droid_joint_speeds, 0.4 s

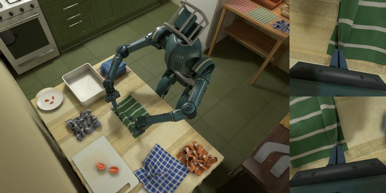R joints 71 26 -82 65 89 -67 -55, 581 -106 789, 7 35 -94, 100 -2 7, 2. L joints 82 31 -103 67 97 -63 -55, 578 176 785, 7 -18 -98, -100 -2 -7, 3. Torso joints 347. Base. Camera 952 732 2180, -36 -45 -82, -79 61 1

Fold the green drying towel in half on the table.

[0.00, -0.02, 0.00, -0.02, 0.00, 0.00, 0.00, 0.74, 0.00, 0.01, 0.00, -0.01, 0.00, 0.00, -0.02, 0.73, 0.000, 0.000, 0.000, 0.000]
